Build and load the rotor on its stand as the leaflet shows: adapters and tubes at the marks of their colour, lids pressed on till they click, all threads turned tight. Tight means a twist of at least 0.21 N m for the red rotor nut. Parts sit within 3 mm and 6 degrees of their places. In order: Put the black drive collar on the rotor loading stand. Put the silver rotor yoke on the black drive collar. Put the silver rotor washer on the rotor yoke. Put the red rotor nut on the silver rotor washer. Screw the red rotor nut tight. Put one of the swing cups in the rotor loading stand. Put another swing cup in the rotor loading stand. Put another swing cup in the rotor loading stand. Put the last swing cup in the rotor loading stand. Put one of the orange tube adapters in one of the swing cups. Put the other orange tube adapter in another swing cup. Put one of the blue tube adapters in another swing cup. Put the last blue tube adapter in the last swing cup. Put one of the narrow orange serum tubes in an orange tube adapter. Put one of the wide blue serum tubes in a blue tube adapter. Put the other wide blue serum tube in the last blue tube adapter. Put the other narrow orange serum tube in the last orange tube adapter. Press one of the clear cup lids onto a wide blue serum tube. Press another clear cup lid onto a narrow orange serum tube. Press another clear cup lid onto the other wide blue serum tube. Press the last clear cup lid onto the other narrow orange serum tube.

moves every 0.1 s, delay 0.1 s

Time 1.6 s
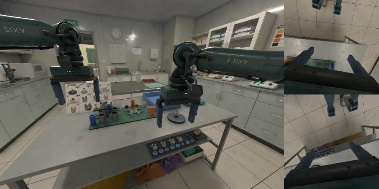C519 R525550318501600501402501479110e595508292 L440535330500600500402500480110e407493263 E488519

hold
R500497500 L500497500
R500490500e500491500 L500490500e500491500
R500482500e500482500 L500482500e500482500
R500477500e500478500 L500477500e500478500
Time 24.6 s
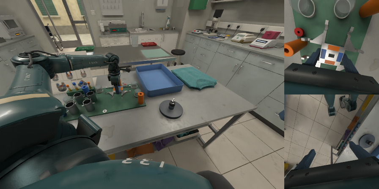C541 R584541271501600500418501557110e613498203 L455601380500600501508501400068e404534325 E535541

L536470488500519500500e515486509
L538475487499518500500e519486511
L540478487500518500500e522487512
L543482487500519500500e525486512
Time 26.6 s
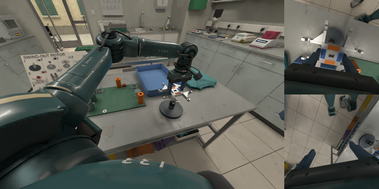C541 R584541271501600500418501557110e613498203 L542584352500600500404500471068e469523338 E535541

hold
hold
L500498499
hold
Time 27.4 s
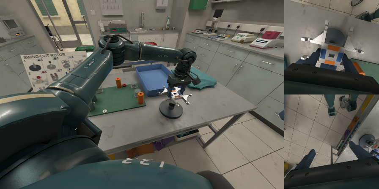C541 R584541271501600500418501557110e613498203 L543589351501600500404501474068e469525339 E535541

L500516500
L499515500
L500513499
L500507499
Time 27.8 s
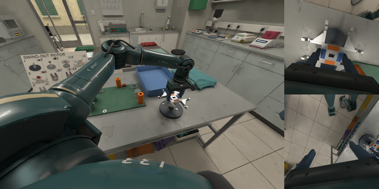C541 R584541271501600500418501557110e613498203 L543597351500600500404500474068e470528339 E535541

L500501500
hold
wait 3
L500503500
L500508500
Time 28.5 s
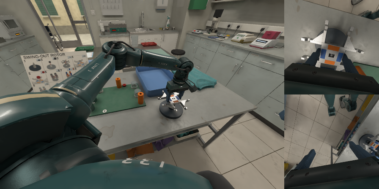C541 R584541271501600500418501557110e613498203 L543599351500600500404500474068e470529339 E535541

L499510501
L499510501
L499505501
hold
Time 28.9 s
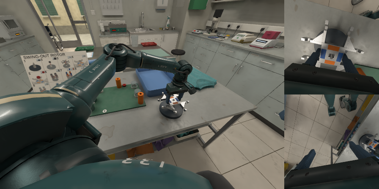C541 R584541271501600500418501557110e613498203 L543602351500600500404500474068e470531340 E535541

hold
L499502501500500500510
hold
hold
hold
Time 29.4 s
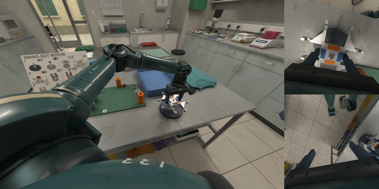C541 R584541271501600500418501557110e613498203 L543603351501600500404501474074e470532340 E535541

hold
hold
L500490500
L499479500
L490469500500499500500
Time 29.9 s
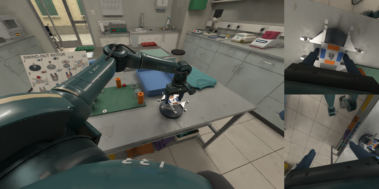C541 R584541271501600500418501557110e613498203 L543603351500600500404500474078e470531340 E535541

L478467499500498500500
L465473498500497500500
L454482497500496501462e455487502
L449489498499496501500e450490499
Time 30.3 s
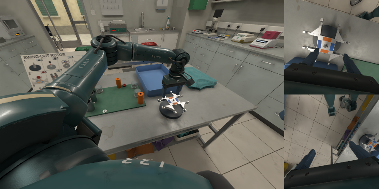C541 R584541271501600500418501557110e613498203 L534589351501600501404501471078e460525340 E535541

L448492498499497500500
L447494498500497500500
L446495497500497501500
L446497497499496501500
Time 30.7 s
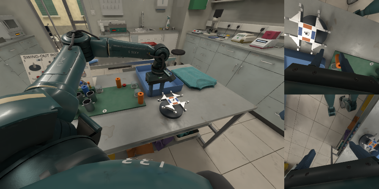C541 R584541271501600500418501557110e613498203 L515585350501600500406501467049e437522339 E535541

L446498498500496500500
L446500498500497500500
L446500497499497501500
L447501498499496501500
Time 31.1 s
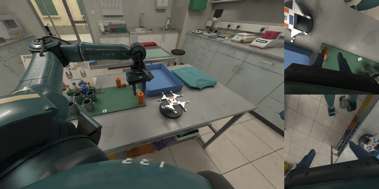C541 R584541271501600500418501557110e613498203 L492583349501600501408501462040e415526331 E535541

L447502498500496501500
L447503498500497501500
L446505498500497501500
L446507497500497501500
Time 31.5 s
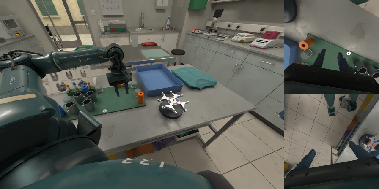C541 R584541271501600500418501557110e613498203 L466584347501600500410501457040e397535318 E535541

L448508497500496501500
L450512498500496501500e478524462
L456517498499497500500
L472521499500498500500
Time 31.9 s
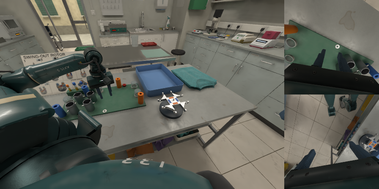C541 R584541271501600500418501557110e613498203 L444588346500600501412500452040e384544301 E535541

L487521499
L497513500
hold
hold
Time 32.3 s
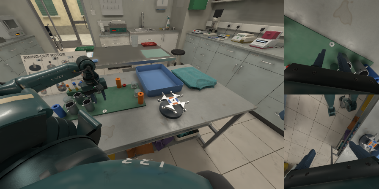C541 R584541271501600500418501557110e613498203 L436595346500600501413501451040e381548294 E535541

hold
L501507500
L500516499
L500527499499500500500
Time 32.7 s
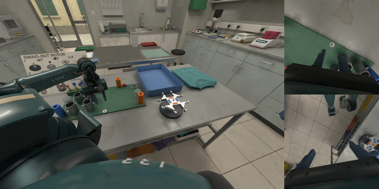C541 R584541271501600500418501557110e613498203 L436598346500600501413500451040e381548294 E535541

L500533499
L501534500e501501502
L500529500500500500500
L500521500
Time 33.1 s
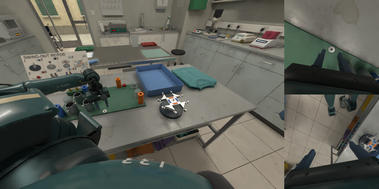C541 R584541271501600500418501557110e613498203 L436612346500600500413500450040e381547295 E535541

L500514499
L500509499
L500506500
L500504500e501495503
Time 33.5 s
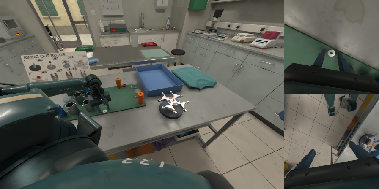C541 R584541271501600500418501557110e613498203 L436617345500600500413500450040e382547296 E535541

L500503500e501495503
Le501497502
hold
L500501500500500500460
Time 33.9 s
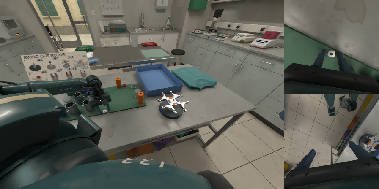C541 R584541271501600500418501557110e613498203 L436618345500600499413500450040e382545297 E535541

hold
hold
hold
hold
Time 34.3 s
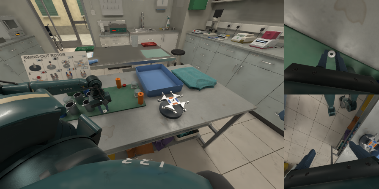C541 R584541271501600500418501557110e613498203 L437619345500600500413500450024e382545297 E535541

hold
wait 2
L500491500
L501480500
L506467501
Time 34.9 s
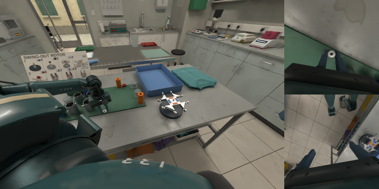C541 R584541271501600500418501557110e613498203 L436617345500600499413500450024e382545296 E535541

L513460501
L522458502
L531460502
L538467502
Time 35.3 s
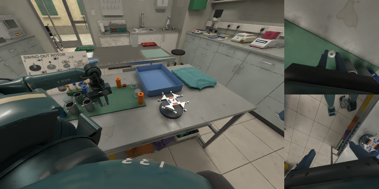C541 R584541271501600500418501557110e613498203 L440604346500600500413500450024e383544299 E535541

L543472502
L546476503
L547480503
L549483503
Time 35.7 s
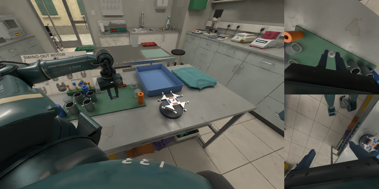C541 R584541271501600500418501557110e613498203 L459588347499600499413499451024e392538314 E535541

L550486502e537477531
L551489502
L550490503
L551493503
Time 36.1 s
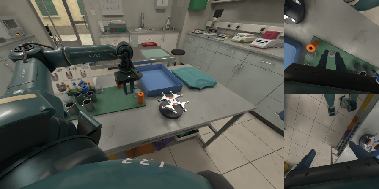C541 R584541271501600500418501557110e613498203 L481582348499600499413499450024e409528328 E535541

L551494503
L552496503
L552497503e549488512
L552499503
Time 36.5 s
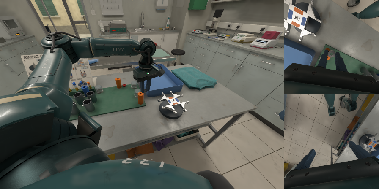C541 R584541271501600500418501557110e613498203 L503579349499600499413499450024e429523337 E535541

L551501502
L551504502
L550506503
L548511503
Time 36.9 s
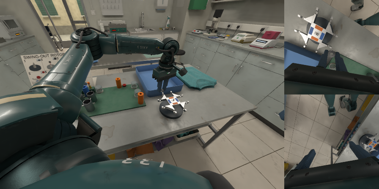C541 R584541271501600500418501557110e613498203 L525580350499600499413499450024e451520340 E535541

L542516503
L527520502
L510520502
L501513501
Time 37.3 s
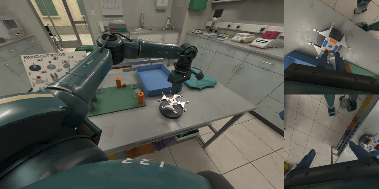C541 R584541271501600500418501557110e613498203 L543586351499600499413499450024e469524339 E535541

L499504501500500500500
hold
hold
L500509500
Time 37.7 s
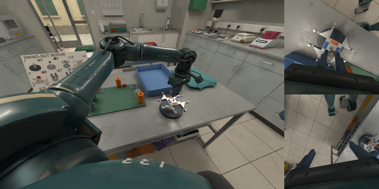C541 R584541271501600500418501557110e613498203 L543589351499600499413499450024e470526339 E535541

L500517500501500500500
L500518500
L500514500501500500500
L500513500
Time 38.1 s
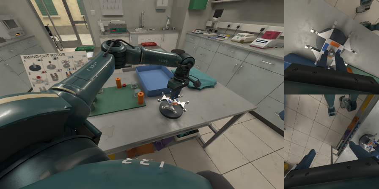C541 R584541271501600500418501557110e613498203 L543595351499600500413499450024e470528339 E535541

L500513500
L499513500e502503500
Le502502500
hold
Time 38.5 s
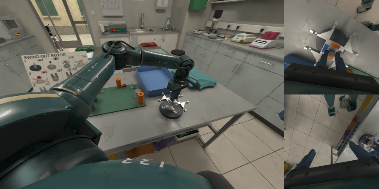C541 R584541271501600500418501557110e613499203 L544597352500600501413500450023e471529340 E535541

hold
L499500500
L499489500
L500478500
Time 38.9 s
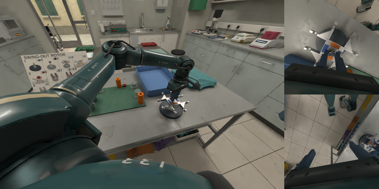C541 R584542271501600500418501557110e613498203 L543596351499600500413499450023e470529339 E535541

L501474499
L500484500
hold
hold
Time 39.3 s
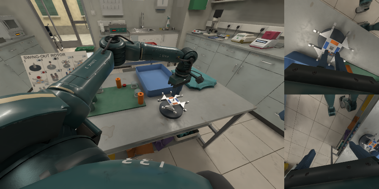C541 R584541271501600500418501557110e613498203 L543589351499600500413499450023e470525339 E535541

hold
L500501500503500502500
L501502500506500503500
L501504500510500505500
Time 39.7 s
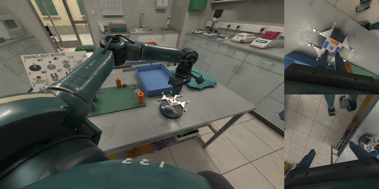C541 R584541271501600500418501557110e613498203 L543589351497600503413499450023e470525339 E535541

L500505500513500507500
L500506500515500509500
L500506500516500509500
L500505500516500509500
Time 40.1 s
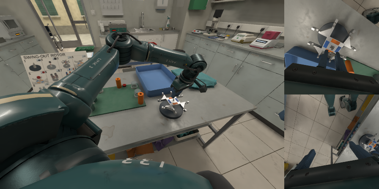C541 R584541271501600500418501557110e613498203 L543591351486597522413499450023e476522337 E535541

L501504500515501508500
L501503500511501506500
L500502500508500504500
hold
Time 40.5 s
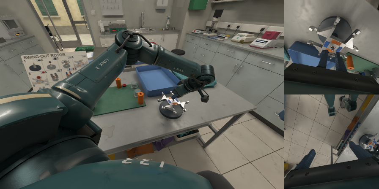C541 R584541271501600500418501557110e613498203 L544593351478589539413500451023e484521333 E535541

L500501500501500501500
hold
hold
L500505499
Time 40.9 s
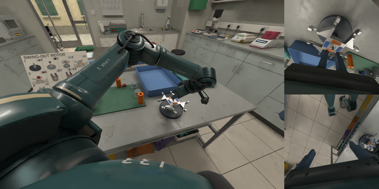C541 R584541271501600500418501557110e613498203 L543593351475587542413500451023e486521332 E535541

L499510499
L499511499
L500508500e503502499
L501505500499500500500e502501499
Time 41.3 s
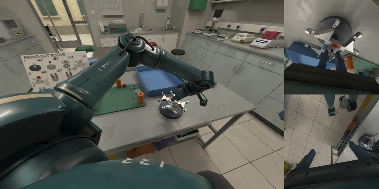C541 R584541271501600500418501557110e613498203 L543597351475587542413499450023e486523332 E535541

L501502500498500499500e499499500
L500502500497500498500e497500502
Le496501502
L500501500498500499500
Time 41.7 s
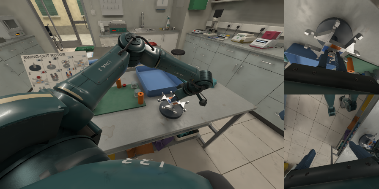C541 R584541271501600500418501557110e613498203 L543598351477589540413499450023e486523333 E535541

L500501500497500499500
L500501500497500498500
L500501500498500498500
L500501500498500499500
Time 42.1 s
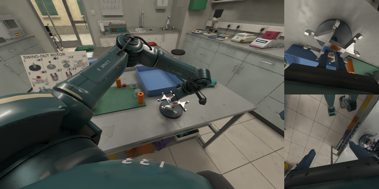C541 R584541271501600500418501557110e613498203 L543598351479591537413500451023e484523333 E535541

L500501500498500499500
L500501500498500499500
hold
hold
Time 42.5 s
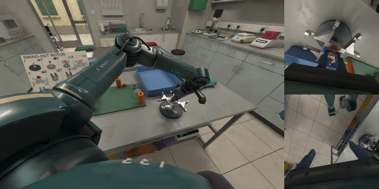C541 R584541271501600500418501557110e613498203 L543598351480592534413499451023e483523334 E535541

hold
L500500500500500500513
L500499500
hold
hold
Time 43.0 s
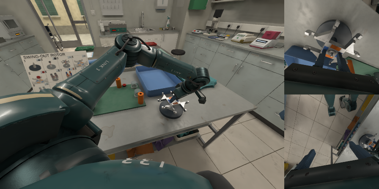C541 R584541271501600500418501557110e613498203 L543598351480592534413499451036e483523334 E535541

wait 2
L499490500500499500500
L497480501500498500500
L489476507498492499500
L480477514496486498500
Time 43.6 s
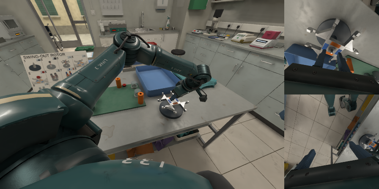C541 R584541271501600500418501557110e613498203 L543594351480592534414499449036e482521334 E535541

L471481520496483497500
L468486522496483496506
L466491523496482496500
L466493524496482496500
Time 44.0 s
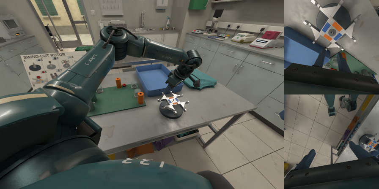C541 R584541271501600500418501557110e613498203 L534586358477594525425500434037e471518337 E535541

L465495524497482496500
L466496524497483496500
L466497524497482496500e473500502
L466497525498482496500
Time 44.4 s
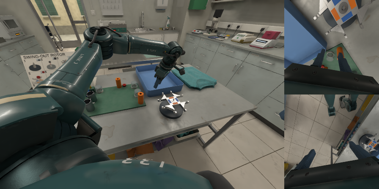C541 R584541271501600500418501557110e613498203 L517583369479597512448500414042e458519339 E535541

L467498525498483495500
L466499525498483495500
L466500525499482495500
L467500525499482495500
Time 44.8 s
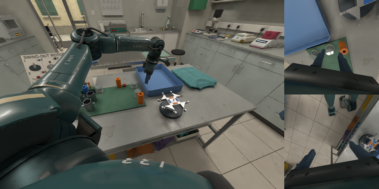C541 R584541271501600500418501557110e613498203 L502582380484599504473499404042e447521340 E535541

L467500525499483495500
L466501525500483495500
L466502526501482495500
L466503526501482495500
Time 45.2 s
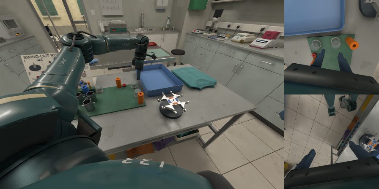C541 R584541271501600500418501557110e613498203 L490582389490600500495499400042e438523339 E535541

L467504526501483495500
L467505526501483495500
L468506526502483495500
L468508526502482495500
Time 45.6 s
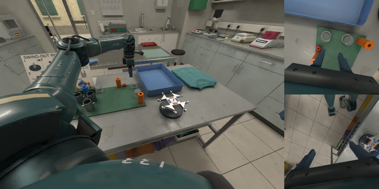C541 R584541271501600500418501557110e613498203 L474584402499600499525499403042e434527339 E535541

L469512525502482495500
L473516522503484496500
L483519514503489497500
L493519506501495499500
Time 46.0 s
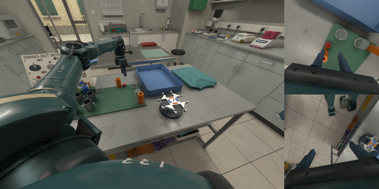C541 R584541271501600500418501557110e613498203 L460589412507600503549499413042e433531339 E535541

L498512502500498500500
hold
hold
hold
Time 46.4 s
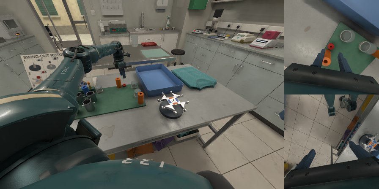C541 R584541271501600500418501557110e613498203 L459595414508600504553499415042e434534340 E535541

L499506500501501500500
L499513501501502500500
L500519501e503504500
L501521501
